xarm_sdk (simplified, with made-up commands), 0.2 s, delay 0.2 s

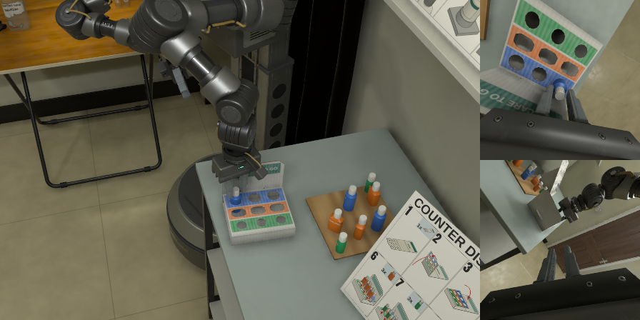R 305 181 1042, 27 93 -26, 35 16 92, 17. L 351 481 939, 0 0 -100, 99 -17 0, 27. Base. Camera 898 1197 1964, -43 -55 -71, -80 60 2
right.set_servo_cartesian([305.5, 181.3, 1041.9, 105.9, -16.5, 159.2])
right.set_gripper_position(130)
left.set_servo_cartesian([351.4, 481.4, 939.2, 179.8, 0.2, 80.4])
left.set_gripper_position(207)
base.move(0.0, 0.0, 0.0)

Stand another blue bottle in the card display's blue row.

right.set_servo_cartesian([305.3, 181.2, 1041.9, 105.9, -16.5, 159.2])
left.set_servo_cartesian([348.3, 486.1, 964.1, 179.8, 0.2, 80.4])
left.set_gripper_position(247)
base.move(-0.1, 0.0, 0.0)
